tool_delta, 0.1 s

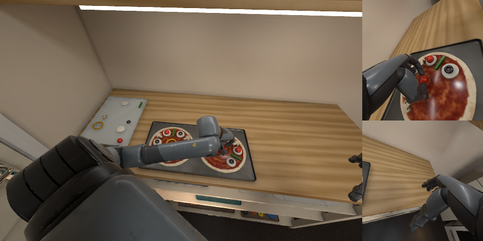R 446 357 128, 0 100 0, 71 0 71, 96, tips 17 -13 122, 29 106 123, 6 107 125, -18 107 121. L 191 568 345, 1 100 -1, -85 0 -53, 9, tips 17 -27 108, 25 -63 109, 6 -44 69, -13 -41 62. Base. Head 38 48. Camera 1451, 0 74 67, 100 0 0

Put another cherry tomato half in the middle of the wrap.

R500500500 L500500502500500500498t500499499i500503499m500500500r500500500 B500500500 E500500
